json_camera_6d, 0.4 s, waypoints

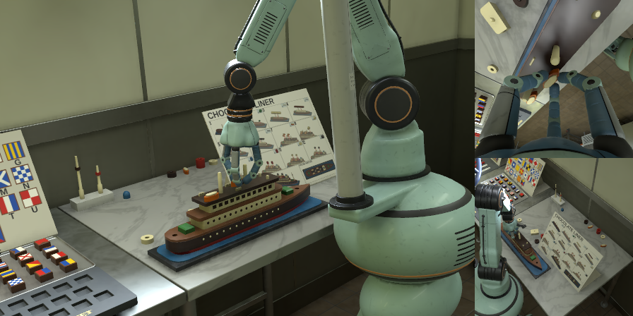R 6 52 1362, 0 95 30, 71 21 -67, 14, tips 0 -18 147, 12 8 145, -10 7 145. Base. Camera 1430, -6 -95 -30
{"arm": {"position": [0.006, 0.052, 1.362], "rotation": [0.701, -0.217, 0.679, 0.713, 0.209, -0.670], "gripper": 0.014, "thumb": [0.000, -0.018, 0.147], "index": [0.012, 0.008, 0.145], "middle": [-0.010, 0.007, 0.145]}, "base": [0.000, 0.000, 0.000]}

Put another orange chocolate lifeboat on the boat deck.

{"arm": {"position": [0.006, 0.059, 1.364], "rotation": [0.677, -0.206, 0.707, 0.736, 0.191, -0.650], "gripper": 0.001, "thumb": [0.000, -0.005, 0.141], "index": [0.011, -0.001, 0.142], "middle": [-0.012, -0.002, 0.143]}, "base": [0.000, 0.000, 0.000]}
